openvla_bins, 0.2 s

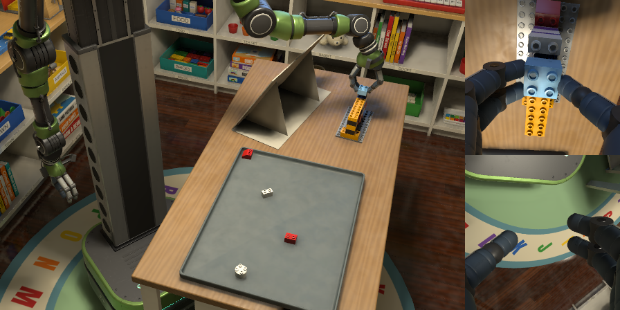R -577 142 1911, 27 87 41, 69 12 -71, 45, tips 0 -32 145, 12 30 147, -12 30 147. L 459 -235 1913, -4 75 66, 92 28 -26, 25, tips 0 21 144, 12 -21 147, -12 -22 146. Base. Camera 1989, 1 -76 -65

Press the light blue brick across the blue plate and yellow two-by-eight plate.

128 128 128 128 128 128 92 128 128 128 128 128 128 128 128 128 127 134 133 128 128 128 21 128 128 128 128 128 128 128 128 128 128 128 128
